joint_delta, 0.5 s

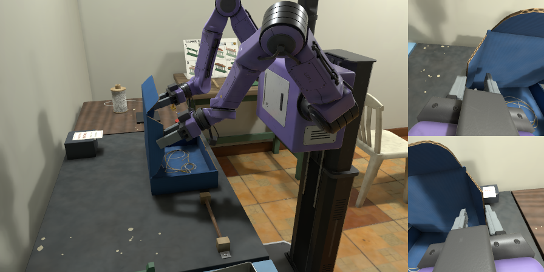R joints 153 2 -16 140 -50 76 -10, 518 -284 199, 94 17 -28, 18 -98 1, 42. L joints 143 16 39 133 18 66 -65, 511 60 200, 88 -14 -46, -16 -99 0, 42. Torso joints 714. Base. Camera 560 968 626, -18 -89 -42, -98 19 0

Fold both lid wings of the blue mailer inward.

R530389658525885423487501 L472369589392699636460500 B500500500
